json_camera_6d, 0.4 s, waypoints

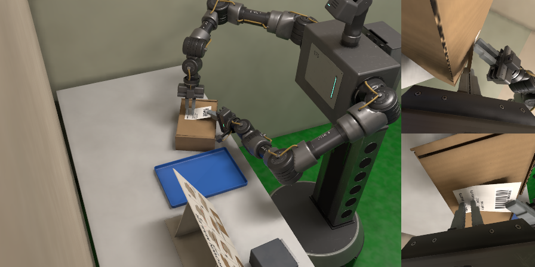R -47 -95 1991, -6 91 41, 100 8 -3, 14. L 43 -87 1977, -66 -36 66, -25 -73 -64, 0. Base. Camera 1370, 1 -74 -68
{"right": {"position": [-0.047, -0.095, 1.991], "rotation": [0.057, -0.412, 0.909, 0.997, 0.077, -0.028], "gripper": 0.014}, "left": {"position": [0.043, -0.087, 1.977], "rotation": [-0.712, 0.584, -0.389, -0.245, -0.726, -0.642], "gripper": 0.000}, "base": [0.000, 0.000, 0.000]}

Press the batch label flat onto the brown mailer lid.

{"right": {"position": [-0.046, -0.092, 1.994], "rotation": [0.058, -0.413, 0.909, 0.997, 0.076, -0.029], "gripper": 0.014}, "left": {"position": [0.046, -0.085, 1.975], "rotation": [-0.713, 0.584, -0.388, -0.245, -0.726, -0.642], "gripper": 0.014}, "base": [0.000, 0.000, 0.000]}
